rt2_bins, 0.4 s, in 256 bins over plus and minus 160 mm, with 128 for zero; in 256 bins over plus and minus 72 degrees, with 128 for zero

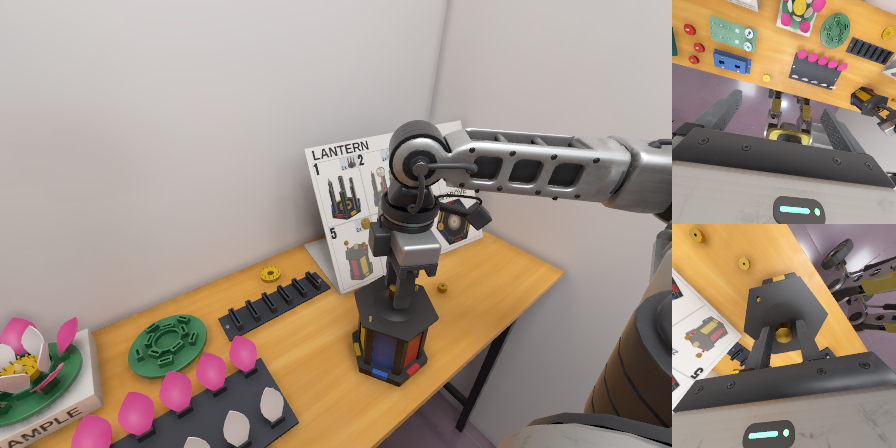R 312 -336 146, 0 0 -100, -85 52 0, 34. L 400 140 469, 0 0 -100, 0 -100 0, 110. Base. Camera 109 -56 482, 65 -52 -55, -63 -78 0

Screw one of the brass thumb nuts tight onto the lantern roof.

0 127 108 150 128 128 133 177 128 128 128 128 128 128 0 128 128 128
